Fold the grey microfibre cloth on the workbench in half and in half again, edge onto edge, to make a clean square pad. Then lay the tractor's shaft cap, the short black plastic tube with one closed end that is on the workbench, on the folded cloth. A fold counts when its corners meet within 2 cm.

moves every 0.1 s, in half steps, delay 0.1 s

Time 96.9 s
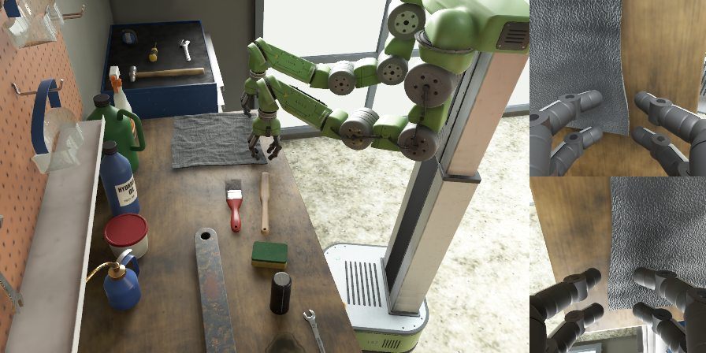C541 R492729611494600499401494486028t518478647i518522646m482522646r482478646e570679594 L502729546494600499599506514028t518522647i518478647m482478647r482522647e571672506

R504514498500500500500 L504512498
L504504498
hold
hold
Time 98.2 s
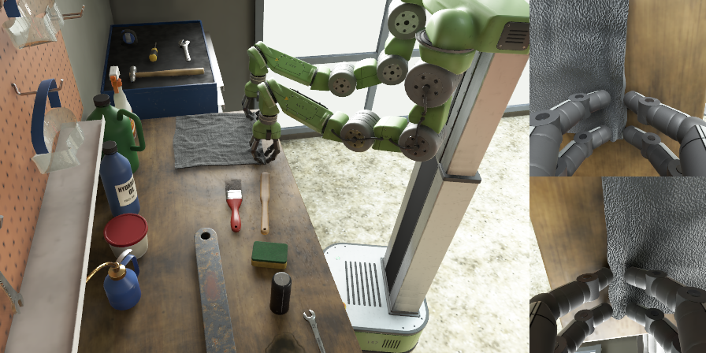C541 R492731611493600499401493486008t518490647i518514647m482514646r482488647e571681594 L502731546493600499599507514010t518512647i518486648m482488647r482512647e571674505

Rt500505500i500495500m500496500r500505500 Lt500494499i500503498m500507499r500493499
Rt500506500i500495500m500496500r500505500 Lt500494500i500501499m500507499r500493499
Rt500506500i500499500m500496501r500505500 Lm500504499
Rt500507499m500495500r500506499 Lt500494500m500502499r500498499
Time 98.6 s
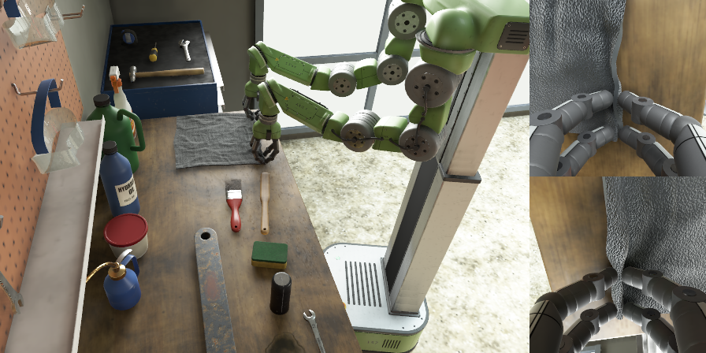C541 R492731611493600499401493486002t518493648i518512647m482512647r482492647e571681594 L502731546493600499599507514003t518506647i518487647m482490648r482509648e571674505

R504506498t500503498m500494499r500507499 Lt500493496i500510496m500512495r500489495
Rt500509496i500489496m500490496r500510496 Lt500482489i500528486m500529485r500473485
Rt500520489i500472486m500474486r500526485 Lt500472481i500541473m500542472r500460472
Rt500530481i500459474m500460474r500539471 Lt500469479i500544469m500545467r500457467
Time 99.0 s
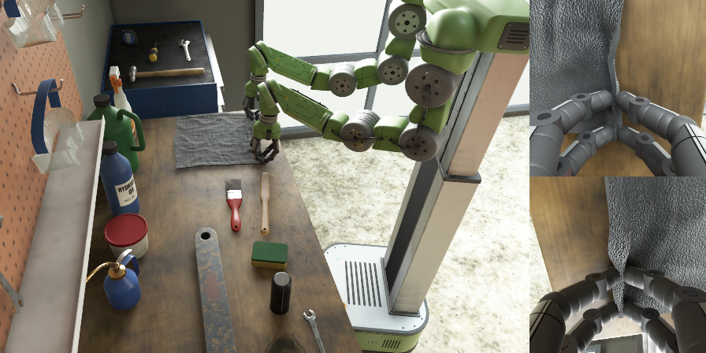C541 R492731611493600499401493486001t518495648i518513647m482512647r482493648e571681594 L502731546493600499599507514001t518504647i518488647m482490647r482507647e571674505

Rt500533477i500455468m500456468r500542466 L504504498
Rm500457469 Lr500458468
Lt500470479
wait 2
R506480496i500456469 L504480496
R509454493 L507454492500500498500
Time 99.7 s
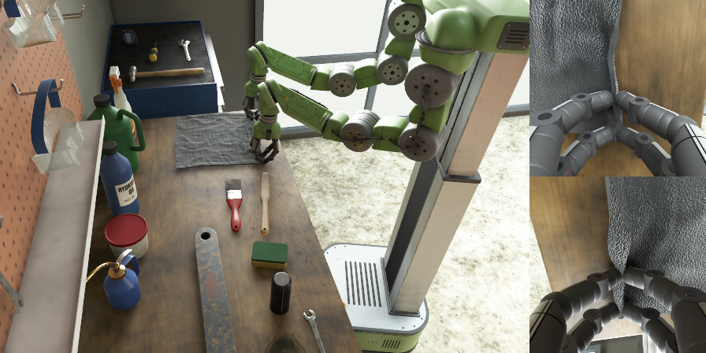C541 R493731611494600499401494486000t518497647i518512647m482511647r482495647e571681594 L502731545494600499599506514000t519504647i518488647m482491647r482506647e571674505

R507428490500500498500 L509428491i500543470
R509412487 L511414489
R511406487 L509408487502500500500
R511408487502500502500 L511408485506500504500
